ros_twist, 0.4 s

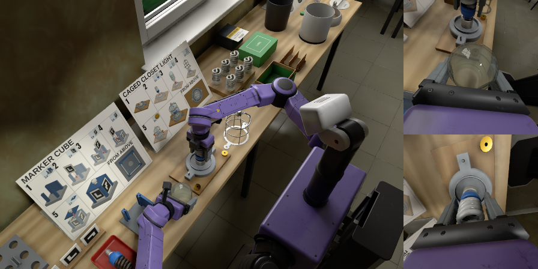R 495 -54 93, 0 0 -100, -100 -2 0, 60. L 440 122 72, 12 -81 -58, -99 -14 0, 83. Base. Camera 28 540 1153, 38 -49 -78, -79 -61 -1

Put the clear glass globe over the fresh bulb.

right_twist: {linear: {x: -0.004, y: -0.017, z: 0.180}, angular: {x: -0.06, y: -0.03, z: 0.18}}
right_gripper: {position: 0.060}
left_twist: {linear: {x: 0.001, y: 0.000, z: 0.001}, angular: {x: 0.00, y: 0.00, z: 0.00}}
left_gripper: {position: 0.077}
cmd_vel: {linear: {x: 0.000, y: 0.000}, angular: {z: 0.000}}
